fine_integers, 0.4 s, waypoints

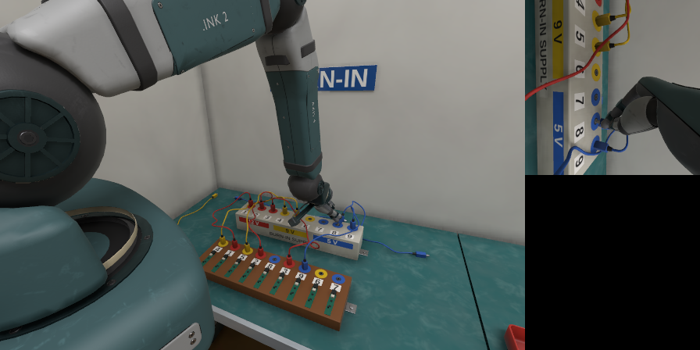R 653 76 89, 47 -41 -78, 66 75 0, 0, tips 8 49 122, 19 41 122, 6 45 63. Base. Camera 62 -236 508, 64 66 -39, 70 -71 -6
65260,7597,8895,8777,23299,-3080,0,766,4885,12222,1860,4056,12179,610,4547,6340,0,0,0

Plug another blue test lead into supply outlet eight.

65363,7619,8781,8789,23298,-3085,59,1386,4440,12450,1834,5082,12479,608,4388,7043,-1,0,0
